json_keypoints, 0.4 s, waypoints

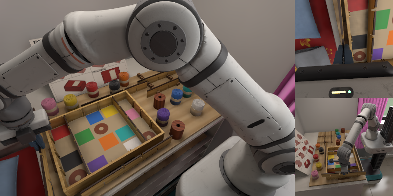R 471 501 128, 0 0 -100, -6 -100 0, 3. Base. Camera 75 399 593, 58 -44 -68, -57 -82 5
{"arm": {"points": [471.2, 500.8, 247.8, 471.6, 512.6, 127.8, 470.3, 489.7, 127.8]}, "base": [0.0, 0.0, 0.000]}

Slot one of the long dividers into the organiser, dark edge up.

{"arm": {"points": [459.2, 469.9, 264.2, 463.3, 478.6, 144.2, 456.5, 459.8, 144.3]}, "base": [-0.1, 0.1, 0.000]}
